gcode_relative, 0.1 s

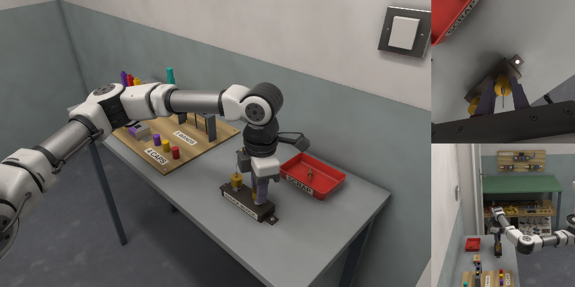R 721 -173 60, 0 0 -100, -51 -86 0, 27. Base. Camera 314 -517 566, 53 63 -57, 74 -67 -5

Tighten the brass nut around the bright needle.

G91 G1 X0.0 Y0.0 Z0.0 A0.0 B-0.1 C-1.8 S36.7
